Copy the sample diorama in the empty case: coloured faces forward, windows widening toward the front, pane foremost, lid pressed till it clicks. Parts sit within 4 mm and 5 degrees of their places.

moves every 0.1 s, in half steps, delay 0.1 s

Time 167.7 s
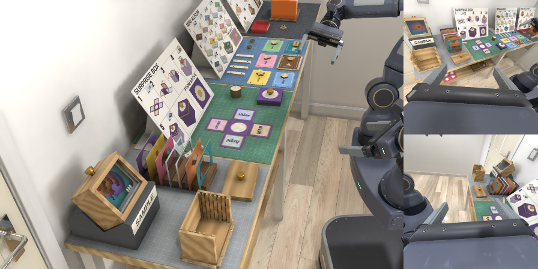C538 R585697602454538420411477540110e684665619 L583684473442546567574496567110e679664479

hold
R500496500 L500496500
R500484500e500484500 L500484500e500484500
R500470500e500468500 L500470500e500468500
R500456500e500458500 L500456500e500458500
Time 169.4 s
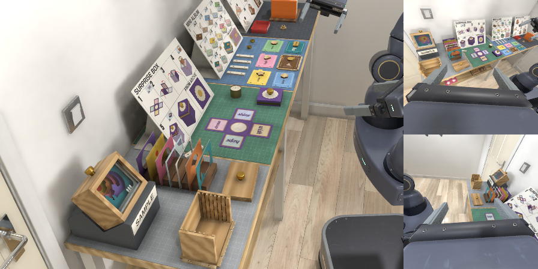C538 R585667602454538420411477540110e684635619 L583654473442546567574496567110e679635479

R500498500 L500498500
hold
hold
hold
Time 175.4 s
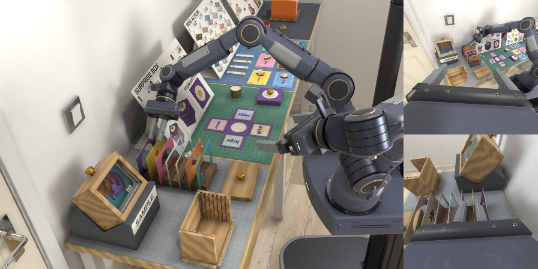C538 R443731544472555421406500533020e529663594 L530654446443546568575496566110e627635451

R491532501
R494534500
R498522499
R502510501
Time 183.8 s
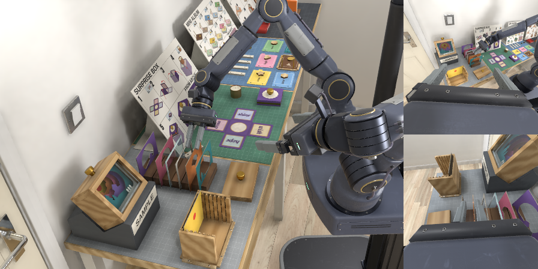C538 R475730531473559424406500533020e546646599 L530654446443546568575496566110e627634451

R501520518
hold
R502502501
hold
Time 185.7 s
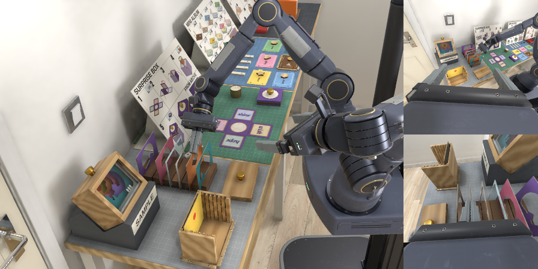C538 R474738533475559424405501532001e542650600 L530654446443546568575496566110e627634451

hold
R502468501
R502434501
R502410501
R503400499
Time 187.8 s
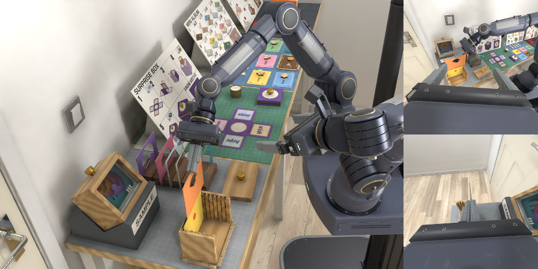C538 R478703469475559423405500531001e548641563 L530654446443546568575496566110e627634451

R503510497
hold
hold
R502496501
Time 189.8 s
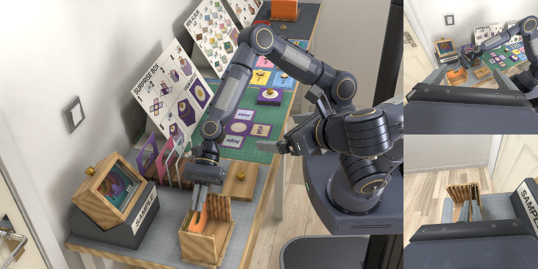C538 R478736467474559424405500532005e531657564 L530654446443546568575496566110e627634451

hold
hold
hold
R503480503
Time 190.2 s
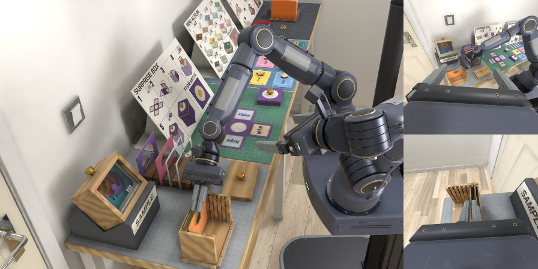C538 R478736467474559424405500532005e531657564 L530654446443546568575496566110e627634451

R502462505500500500515
R497454518
R487458536
R476474564
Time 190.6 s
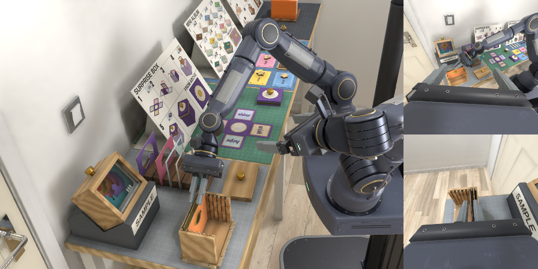C538 R477729469474560424405500532019e534653564 L530654446443546568575496566110e627635451

R468492587497500501500
R465500600
R466500598
R465500600497500501500
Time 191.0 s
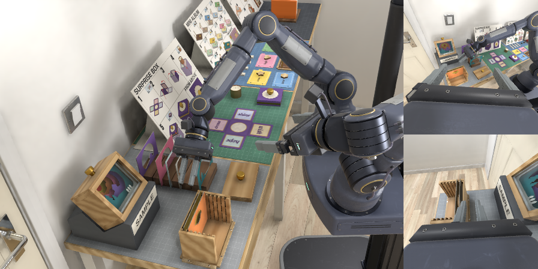C538 R469727490474559423405500532020e535651579 L530654446443546568575496566110e627634451

R465502600
R466502598e499516556
R465500600497500501500e497516553
R465500596e499516545
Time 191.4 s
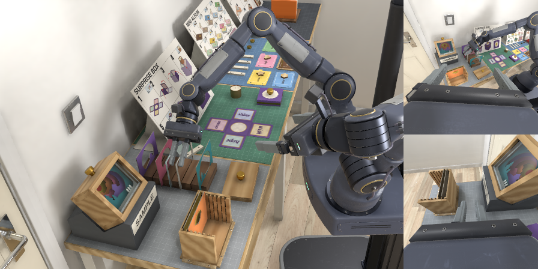C538 R462728509474557422405500532020e535654588 L530654446443546568575496566110e627635451

R465502596
R468502593
R469500589497500501500
R474506574
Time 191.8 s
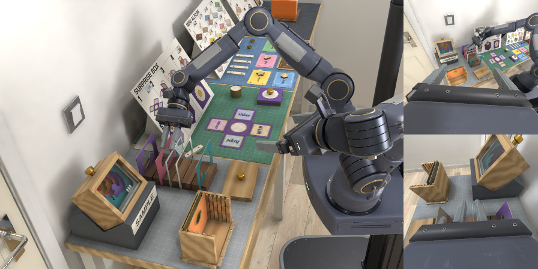C538 R453728532474556421405500532020e534658599 L530654446443546568575496566110e627635451

R477514560
R487518536
R495518517
R500510504
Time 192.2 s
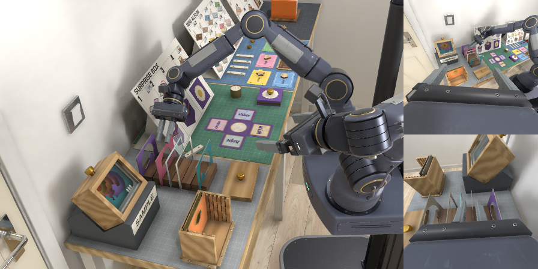C538 R449732541474556421405500532020e533662602 L530654446443546568575496566110e627635451

R502504501
hold
hold
R504514500
R504526500
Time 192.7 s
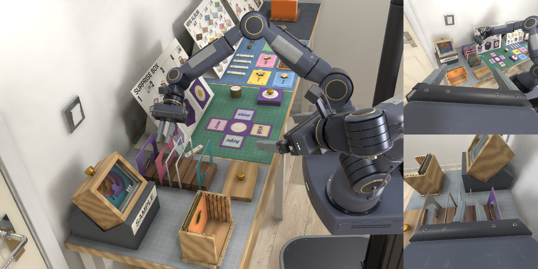C538 R449733541473556421405500532020e532663603 L530654446443546568575496566110e627635451

R502526501
R502518501
hold
R503502499498498499500
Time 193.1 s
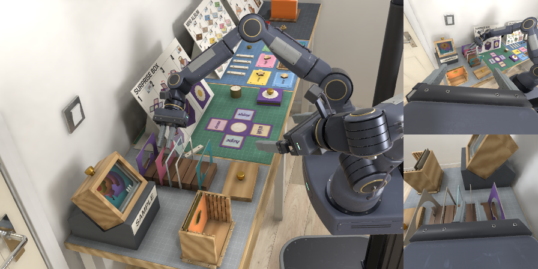C538 R450738541473556421405500532020e531665603 L530654446443546568575496566110e627635451

hold
R502500501500500500480
hold
hold
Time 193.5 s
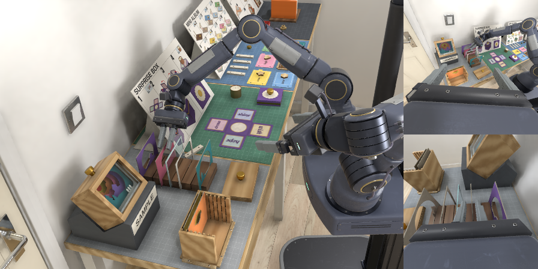C538 R450738541474555421405500531020e531666603 L530654446443546568575496566110e627635451

hold
hold
hold
hold
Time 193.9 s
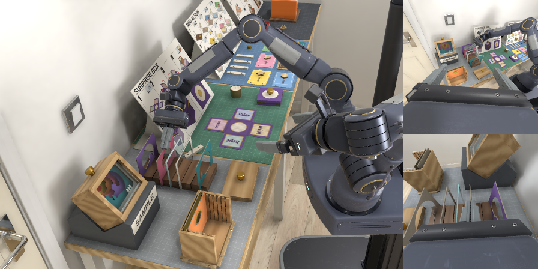C538 R450738541474555421405500531001e531666603 L530654446443546568575496566110e627635451

hold
R502466501
R502430501
R502406501
R504394500
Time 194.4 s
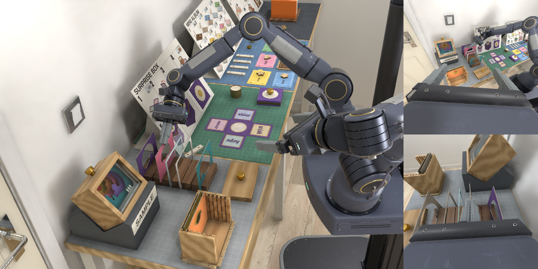C538 R450729541474555421405500531001e534660602 L530654446443546568575496566110e627635451

R506388492
R510396480
R522416453
R533440425
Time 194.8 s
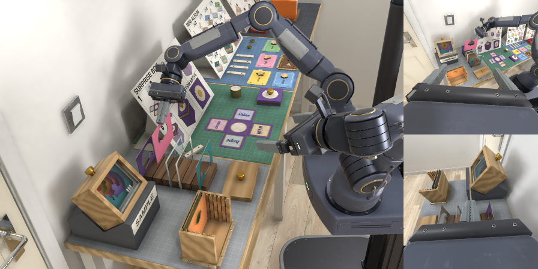C538 R451706538474555421405500532001e541650597 L530654446443546568575496566110e627635451

R539470406
R541492400
R544500399
R544500399499500502500
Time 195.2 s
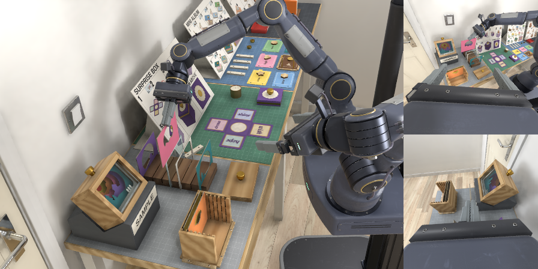C538 R459701517474555421405500531001e545645590 L530654446443546568575496566110e627635451

R544500399
R543500401
R546500400
R544500399
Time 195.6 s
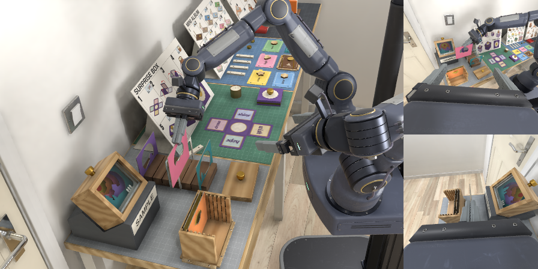C538 R469701495474555421405500531001e546642581 L530654446443546568575496566110e627635451

R543500401
R540502408
R535504421
R529508436
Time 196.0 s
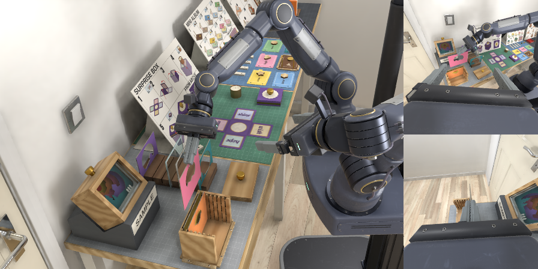C538 R477702474474555421405500531001e546642569 L530654446443546568575496566110e627634451

R519512458
R513516479
R506510496
R504502502
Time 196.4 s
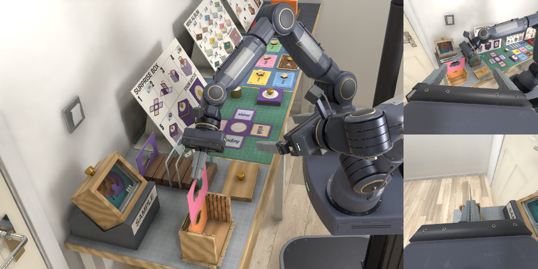C538 R481705466474555421405500531001e545643566 L530654446443546568575496566110e627635451

hold
hold
R501512503
R501526503
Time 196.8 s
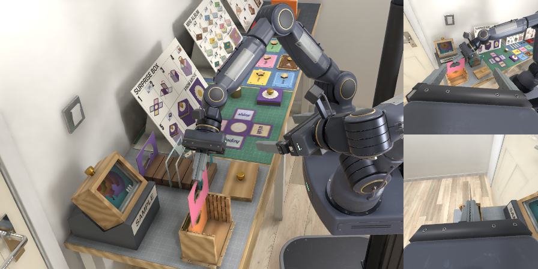C538 R481706466474555421405500531001e544643566 L530654446443546568575496566110e627634451

R502532505
R503530503
R504542502
R502558501
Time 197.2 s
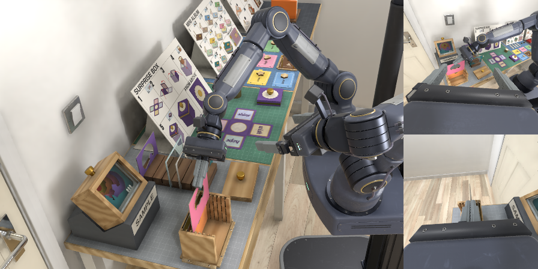C538 R481715466474555421405500531001e540647567 L530654446443546568575496566110e627634451

R503570503
R503572503
R503566503
R504552502
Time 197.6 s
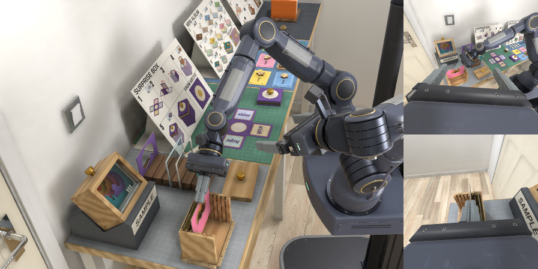C538 R481730466474555421405500531001e531657570 L530654446443546568575496566110e627635451

R502534501
R502524501501498498510
R502512501500498500507
R504504502500500500500
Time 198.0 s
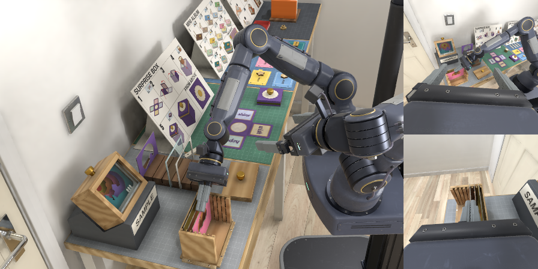C538 R481736466474555421405500531001e527661571 L530654446443546568575496566110e627635451

hold
hold
hold
hold
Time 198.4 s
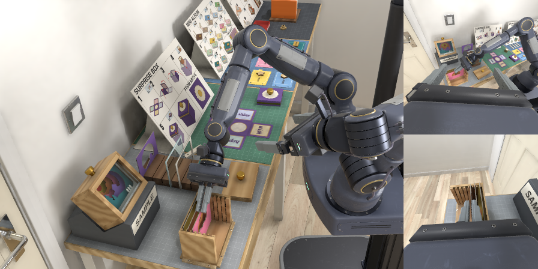C538 R481736466474555421405500531005e527661570 L530654446443546568575496566110e627635451

hold
hold
hold
R501478503
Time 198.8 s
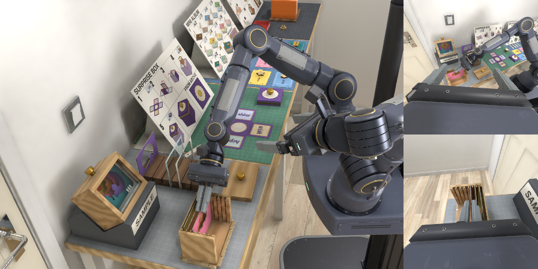C538 R481736466474555421405500531005e527661570 L530654446443546568575496566110e627635451

R500460504500500500515
R493452517
R481458535
R466474562502500501500e510486534
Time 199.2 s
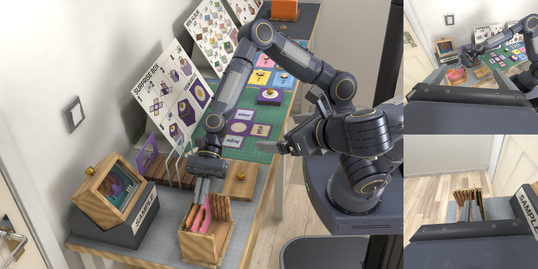C538 R478728469474556421405500531011e532654571 L530654446443546568575496566110e627635451

R455492583
R448500595503500499500
R448502595503500499500
R449502591
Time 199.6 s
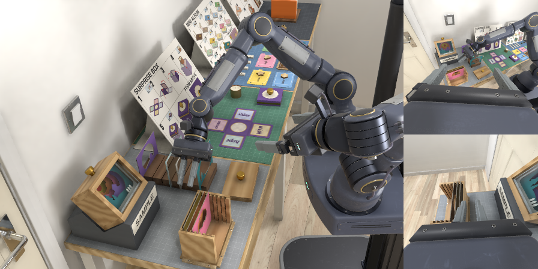C538 R467727488475557422405500531020e532655581 L530654446443546568575496566110e627634451

R448502593503500499500
R448502595
R448500593503502499500
R448502595
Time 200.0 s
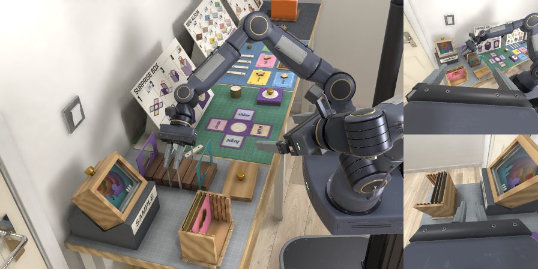C538 R456728509475559423405500532020e531658589 L530654446443546568575496566110e627634451

R448502593502500501500
R446502594502500501500
R450500590503500499500
R449502591
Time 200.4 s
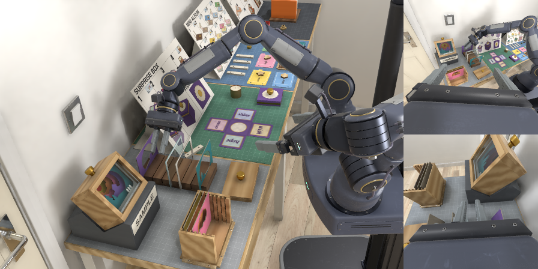C538 R444728529475560424405500532020e528663594 L530654446443546568575496566110e627634451

R451502586503502499500
R459506572
R470512557502500501500
R481518535
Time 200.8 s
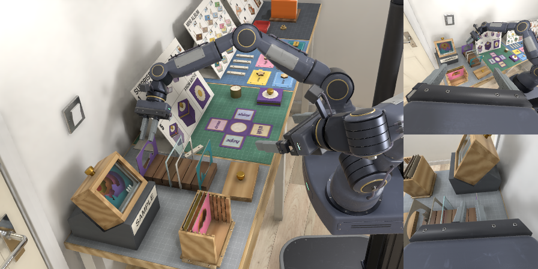C538 R434730545475561425405500532020e524672596 L530654446443546568575496566110e627634451

R490520518
hold
R502506501
hold
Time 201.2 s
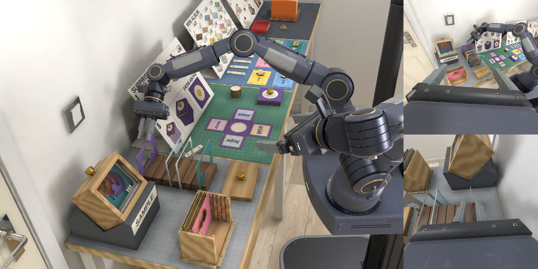C538 R433733547474562426405499532020e523674596 L530654446443546568575496566110e627634451

hold
R503514499
R503528499498500499500
R502528501
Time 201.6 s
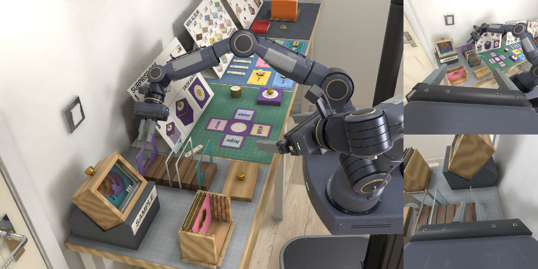C538 R433736547475562426405499532020e523676597 L530654446443546568575496566110e627634451

R502520501
R502510501496500498480
hold
R502500501
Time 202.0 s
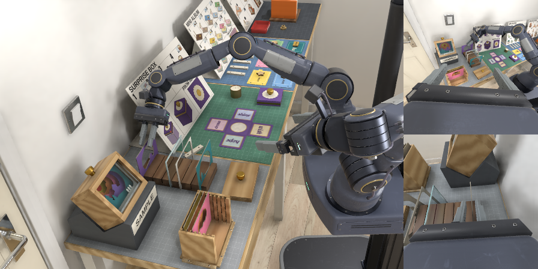C538 R433739547475562425405500532020e522677597 L530654446443546568575496566110e627634451

hold
hold
hold
hold
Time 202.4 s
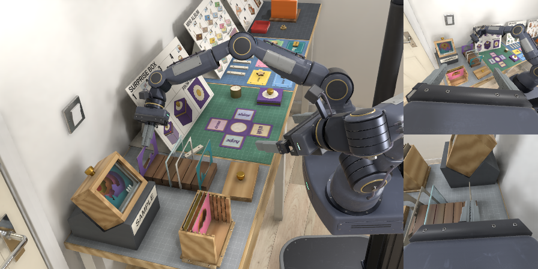C538 R433739547475561425405500532001e522677597 L530654446443546568575496566110e627634451

hold
R502468501
R502436501
R502410501
R504400500
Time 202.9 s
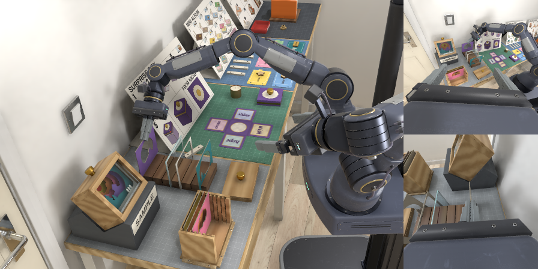C538 R433727547475561425405501532001e524673596 L530654446443546568575496566110e627634451

R506396496
R509398489
R522414468
R536430444
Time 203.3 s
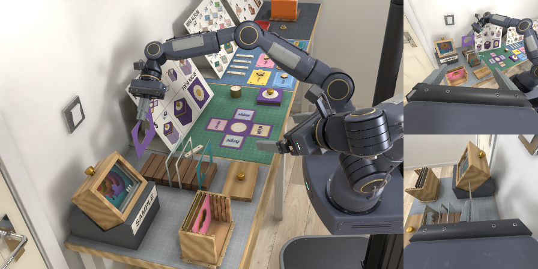C538 R435706544475561425405501532001e528664593 L530654446443546568575496566110e627634451

R549460425
R554482416
R555496415500498500500
R558498412
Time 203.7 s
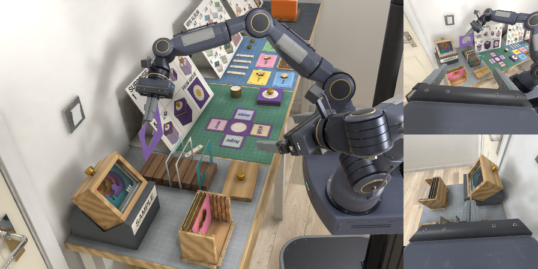C538 R446701526475561425405501532001e536652589 L530654446443546568575496566110e627634451

R557500415
R558498412e523474481
R557498415
R558500413
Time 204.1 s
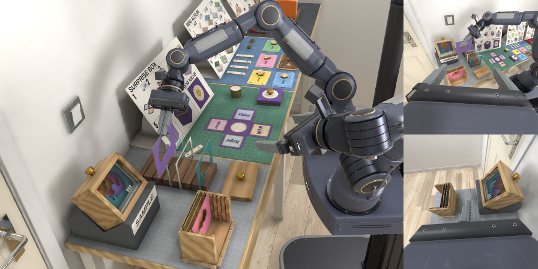C538 R458701507475561425405501531001e541646585 L530654446443546568575496566110e627634451

R556498413
R558500412
R557500415
R558500413
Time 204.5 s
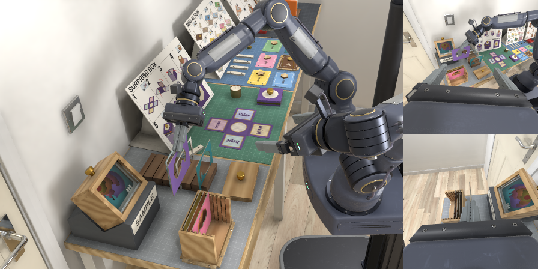C538 R470702487476561425405501531001e545642576 L530654446443546568575496566110e627634451

R553498418
R549500423
R544504436
R537508448
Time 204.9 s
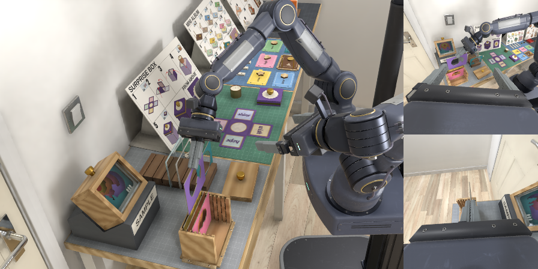C538 R481702470476561425405501531001e547640567 L530654446443546568575496566110e627634451

R524512469
R512516486
R506510496
hold
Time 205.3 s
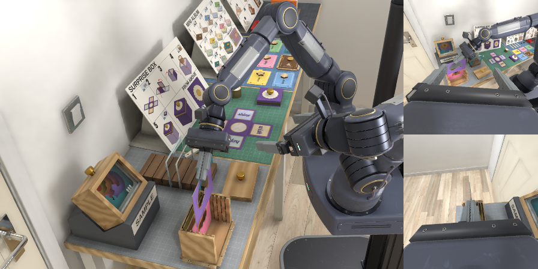C538 R484705465475561425405501531001e547641564 L530654446443546568575496566110e627634451

hold
R501512503501498503500
R501526503
R501532503
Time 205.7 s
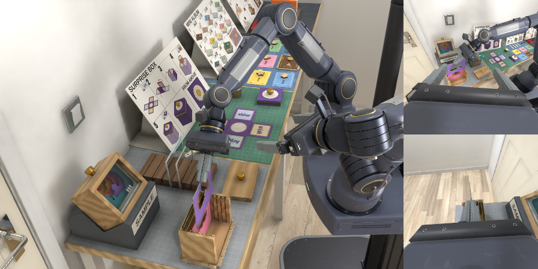C538 R484709465475561425405499531001e546642564 L530654446443546568575496566110e627634451

R502532501
R502542501
R504558502
R503570503500500500500
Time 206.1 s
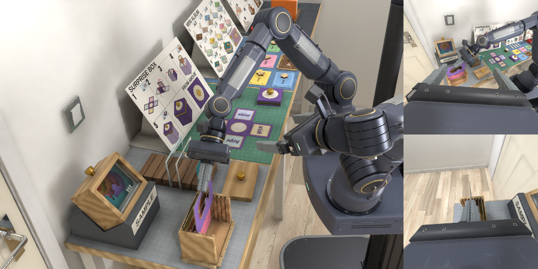C538 R484719465475561425405499531001e541646564 L530654446443546568575496566110e627634451

R503572503
R503566503
R504554502
R502536501
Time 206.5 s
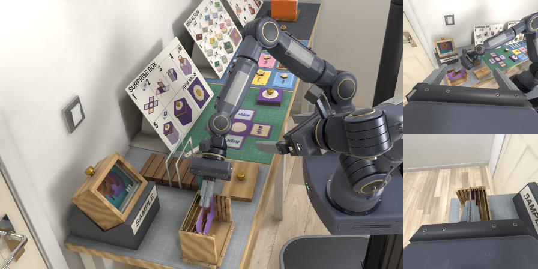C538 R484732465475561425405499531001e534652565 L530654446443546568575496566110e627634451

R504526502500500500510
R502512501500500500507
hold
hold
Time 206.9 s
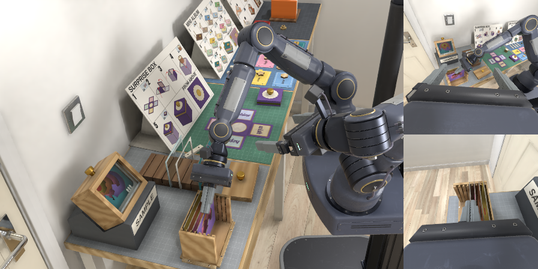C538 R484737465475561425405499531001e531656565 L530654446443546568575496566110e627634451

hold
hold
hold
hold
R501480503
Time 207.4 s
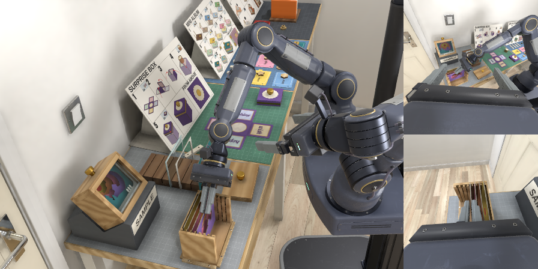C538 R484737465475562425405500531005e531656565 L530654446443546568575496566110e627634451

R502462505500500500515
R502454516
R501458535
R499474565
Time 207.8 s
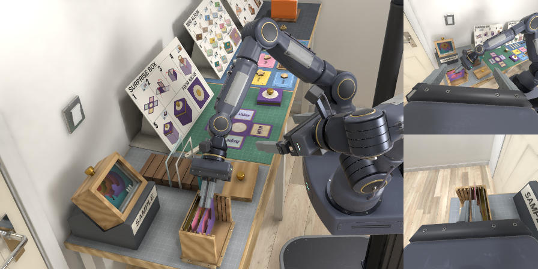C538 R484729467476562425405500531006e536651567 L530654446443546568575496566110e627634451

R501492591e506494585
R501500602498500499500e505502593
R501502602e513502590
R502502600
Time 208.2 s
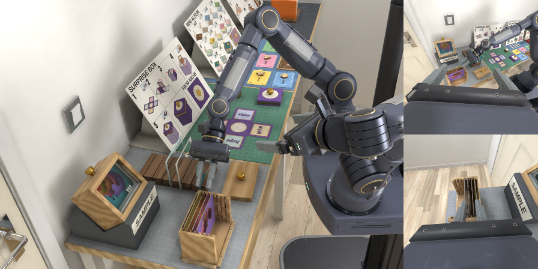C538 R483727484475561425405500531020e537650582 L530654446443546568575496566110e627634451

R501502602
R500502604
R501502602
R503502597498500499500
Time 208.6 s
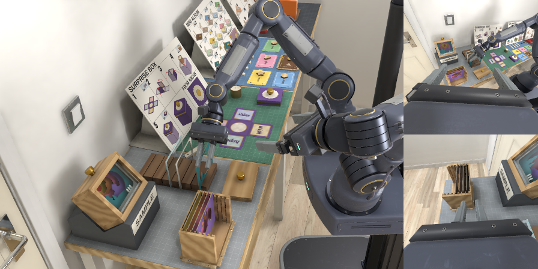C538 R483728506475561425405500531020e542650599 L530654446443546568575496566110e627635451

R502504594
R501508576
R500514558
R501518533
